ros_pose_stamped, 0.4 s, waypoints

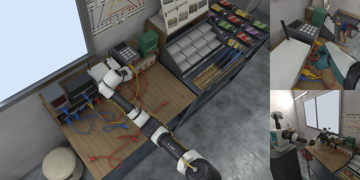R 523 -600 1003, 33 -18 -93, -48 -88 0, 2, tips 16 34 124, 16 57 125, 7 45 63, -10 43 56, -22 42 51. Base. Camera 248 -2 1967, 14 -49 -86, -93 -36 5
pose: {position: {x: 0.5226, y: -0.6005, z: 1.0028}, orientation: {x: 0.951, y: -0.244, z: 0.183, w: 0.046}}
gripper: {position: 0.0018}
thumb: {thumb_x: 0.0159, thumb_y: 0.0340, thumb_z: 0.1238}
index: {index_x: 0.0159, index_y: 0.0569, index_z: 0.1254}
middle: {middle_x: 0.0067, middle_y: 0.0447, middle_z: 0.0627}
ring: {ring_x: -0.0100, ring_y: 0.0430, ring_z: 0.0560}
little: {little_x: -0.0217, little_y: 0.0416, little_z: 0.0508}
base: {forward: 0.0000, left: 0.0000, turn_left: 0.000}

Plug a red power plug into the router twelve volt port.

pose: {position: {x: 0.5257, y: -0.6019, z: 1.0029}, orientation: {x: 0.953, y: -0.237, z: 0.182, w: 0.046}}
gripper: {position: 0.0004}
thumb: {thumb_x: 0.0165, thumb_y: 0.0481, thumb_z: 0.1197}
index: {index_x: 0.0189, index_y: 0.0431, index_z: 0.1204}
ring: {ring_x: -0.0101, ring_y: 0.0432, ring_z: 0.0558}
little: {little_x: -0.0206, little_y: 0.0399, little_z: 0.0524}
base: {forward: 0.0006, left: 0.0005, turn_left: 0.000}
